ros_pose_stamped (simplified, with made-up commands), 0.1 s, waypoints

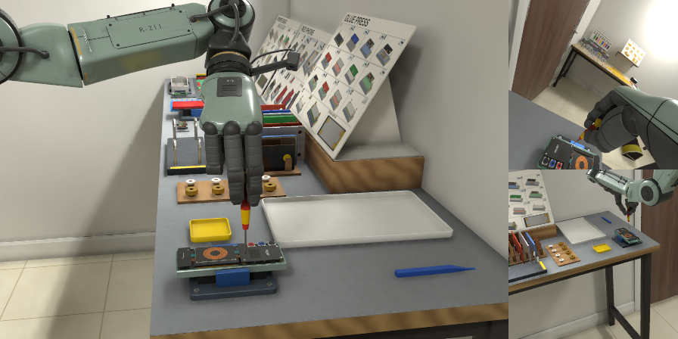R 577 -217 147, -5 -13 -99, -51 -85 14, 1, tips 21 45 149, 32 66 150, 8 64 149, -14 50 71. Base. Camera 245 -787 425, 49 80 -35, 85 -52 0
pose: {position: {x: 0.5768, y: -0.2175, z: 0.1470}, orientation: {x: 0.961, y: -0.268, z: -0.009, w: 0.070}}
gripper: {position: 0.0012}
thumb: {thumb_x: 0.0212, thumb_y: 0.0445, thumb_z: 0.1485}
index: {index_x: 0.0318, index_y: 0.0661, index_z: 0.1503}
middle: {middle_x: 0.0083, middle_y: 0.0636, middle_z: 0.1494}
ring: {ring_x: -0.0136, ring_y: 0.0501, ring_z: 0.0705}
base: {forward: 0.0000, left: 0.0000, turn_left: 0.000}

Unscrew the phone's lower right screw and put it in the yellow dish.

pose: {position: {x: 0.5751, y: -0.2165, z: 0.1390}, orientation: {x: 0.961, y: -0.268, z: -0.009, w: 0.070}}
gripper: {position: 0.0000}
thumb: {thumb_x: 0.0216, thumb_y: 0.0487, thumb_z: 0.1473}
index: {index_x: 0.0303, index_y: 0.0612, index_z: 0.1486}
middle: {middle_x: 0.0080, middle_y: 0.0624, middle_z: 0.1496}
ring: {ring_x: -0.0137, ring_y: 0.0499, ring_z: 0.0716}
base: {forward: 0.0005, left: 0.0000, turn_left: 0.000}
